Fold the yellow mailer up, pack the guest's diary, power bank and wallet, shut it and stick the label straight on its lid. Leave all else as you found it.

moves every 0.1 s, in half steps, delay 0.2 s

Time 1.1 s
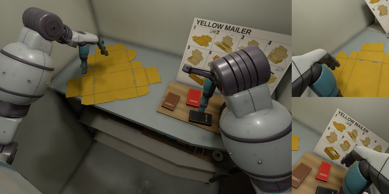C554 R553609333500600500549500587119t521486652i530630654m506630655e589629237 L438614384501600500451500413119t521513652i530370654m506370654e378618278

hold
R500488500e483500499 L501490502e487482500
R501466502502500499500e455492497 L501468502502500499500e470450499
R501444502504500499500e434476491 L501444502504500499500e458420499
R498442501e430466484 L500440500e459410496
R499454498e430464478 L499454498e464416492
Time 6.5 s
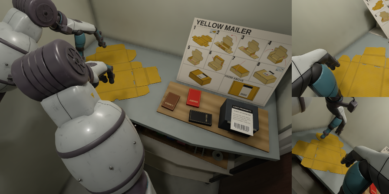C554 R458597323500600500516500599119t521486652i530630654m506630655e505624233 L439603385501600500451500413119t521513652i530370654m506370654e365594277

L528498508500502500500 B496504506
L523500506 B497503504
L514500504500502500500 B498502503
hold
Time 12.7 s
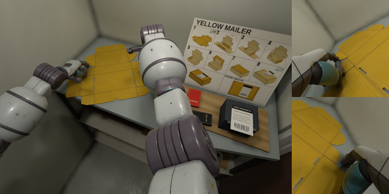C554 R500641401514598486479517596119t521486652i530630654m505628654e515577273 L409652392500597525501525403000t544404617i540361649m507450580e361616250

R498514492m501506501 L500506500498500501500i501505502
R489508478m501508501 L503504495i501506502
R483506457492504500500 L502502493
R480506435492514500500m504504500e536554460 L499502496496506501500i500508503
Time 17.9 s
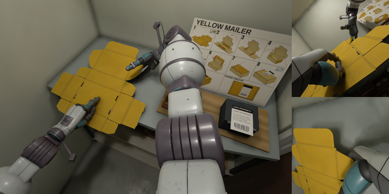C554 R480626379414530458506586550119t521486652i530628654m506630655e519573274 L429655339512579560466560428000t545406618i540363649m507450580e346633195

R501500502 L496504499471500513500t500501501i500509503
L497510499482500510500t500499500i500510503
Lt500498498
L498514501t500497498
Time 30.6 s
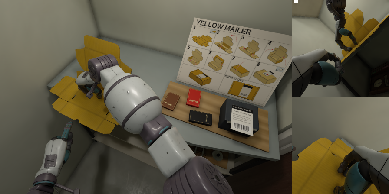C554 R434643359501600509411497546039t520529652i530588654m506589654e525597257 L411660305473573563500565424000t544405617i540364650m507450580e363635153

Rt502499501 L499500504
L501500502500500500500
hold
hold
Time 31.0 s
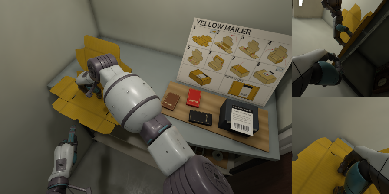C554 R434643360502600509411498546040t520528653i530588654m506589654e525597257 L412667305468569565503569428000t544405617i540364650m507450580e367636154

Rt503498501
hold
L499500504
L500500506
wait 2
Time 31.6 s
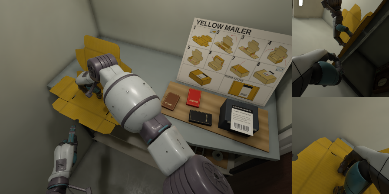C554 R434643360502600509411498546040t521528653i530588654m506589654e525597257 L412667306468569565503570428000t544405617i540364650m507450580e367636154

Rt503497501
L501500502
hold
Rt504497501 L507496521e488504529
L516490545e482510562
L515468550e489510560
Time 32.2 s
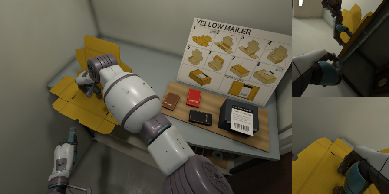C554 R434643360502600509411498546040t521528653i530588654m506589654e525597257 L412667306468569565503570428000t544405617i540364650m507450580e367636154

L511446528e498504528
L507430517e504502513
L510428524e512506524
L517438541e523510539
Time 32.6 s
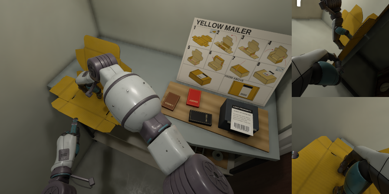C554 R434643360502600509411498546040t522528653i530588654m506589654e525597257 L415660313468569565503569428000t544405617i540367651m507450580e365638163

Rt504497501 L525452555e517510562
Rt504496502 L530472564e500506586
L532494568i500492497e504506587
L528516564e519506569
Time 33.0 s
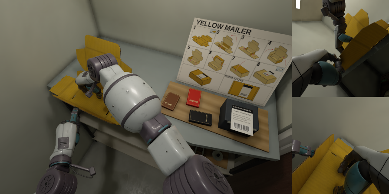C554 R434643360502600509411498546040t521528653i530588654m506589654e525597257 L418648321468569565503569428000t544405617i539371652m507450580e368639171

L527536559i502490496e530506549
L519536540i503490496e521502533
Rt505496500 L510524520i504492497
Rt506495500 Li505495498
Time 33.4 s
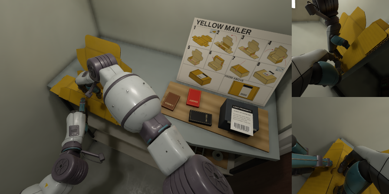C554 R433642360502600509411498546039t520529654i530588654m506589654e525597257 L424651332468568566503570429000t544405617i538364649m507450580e370640185

hold
Rt507495501 Li506499499
Rt508496501
Li506500500
Rt509496501 Li506501500
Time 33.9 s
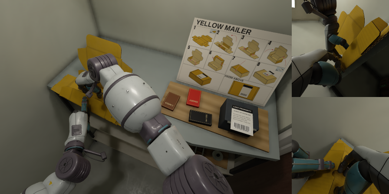C554 R434643360502600510411497546040t519528653i530588654m506589654e525597257 L424652333468568566504571429000t544405617i538360648m507450580e371641186

L504506505i507501500
Li507502500
Rt510495501
Li507502501
